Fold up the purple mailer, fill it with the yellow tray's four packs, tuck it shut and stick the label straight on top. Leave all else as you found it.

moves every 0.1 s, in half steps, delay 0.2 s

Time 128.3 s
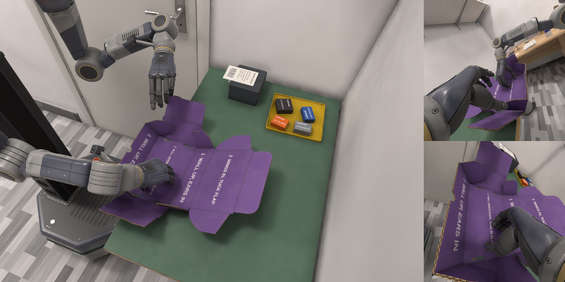C554 R464690351497600505573499568040t516518623i521573625m504573624r488576622l473578609e379660349 L466658402500585447500553585081t520499626i522395625m504411626r488423623l477441606e402663449

Ll500491496
L508502493504502500500t500489501i500508501m500508500r500507499l500509504
L522502483510508498500t500484502i500512501m500511500r500512499l500509504
L530504478516512498500t500486501m500511500r500510499
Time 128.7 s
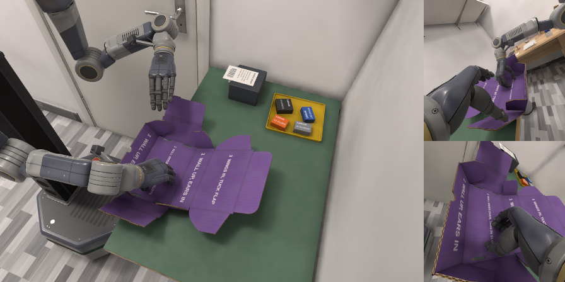C554 R464690351497600505573499568040t516518623i521573625m504573624r488576622l473578609e379660349 L466658402500585448500552585096t515511623i521396625m504394626r488394622l472398604e402663449

L533504475518512497500t500490499i500505498m500511499r500512500l500511502e553486499
L533504475518510496500t500491500i500507499m500511500r500513500l500512501
L532504477518510496500t500488500i500510500m500512500r500512500
L529502476518510497500t500488500i500512500m500512500r500512500l500504498
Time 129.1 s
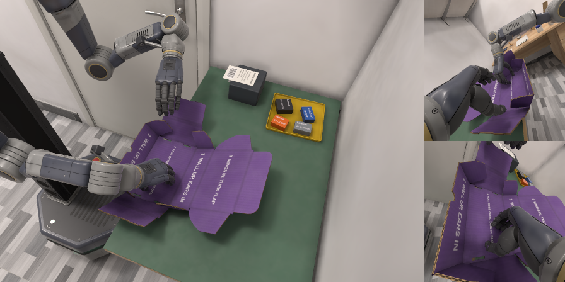C554 R464690351497600505573499568040t516518623i521573625m504573624r488576622l473578609e379660349 L472659398498591458508542590068t515493624i521410626m504411625r488410622l473416611e412661448

L531502475518510497500t500491500i500511500m500512500r500511500l500500499
L532504477518512497500t500498500i500505500m500505500r500505500l500503500
L532504477518512496500t500498500i500506500m500504500r500503500l500504500
L531504475518510496500t500493498i500505499m500502499
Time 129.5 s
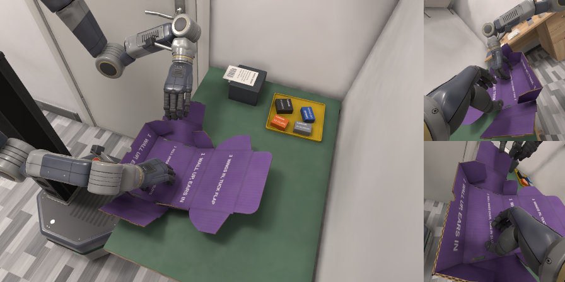C554 R464690351497600505573499568040t516518623i521573625m504573624r488576622l473578609e379660349 L478660394497596471516529594041t515480625i521424626m504426625r488425621l473422609e423657446

L531504475518510496500t500498500i500503500m500502500
L531504475518510497500t500493499i500504500m500502500
L529504476518510497500t500502500i500499500m500500501
L529504476518512496500t500502500i500499500
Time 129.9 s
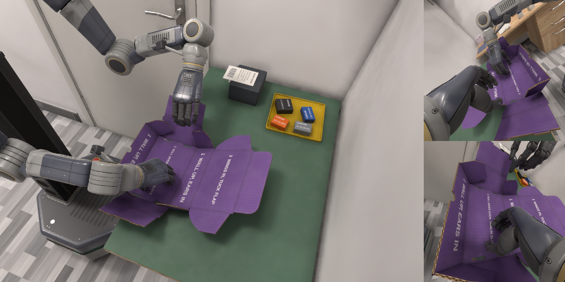C554 R464690351497600505573499568040t516518624i521573625m504573624r488576622l473578609e379660349 L485661389498599485525515596034t515477624i521428625m504428625r488427621l473426609e433650444

L532504477518512496500m500499500
L526516484514508497500
L515542501
L505554509
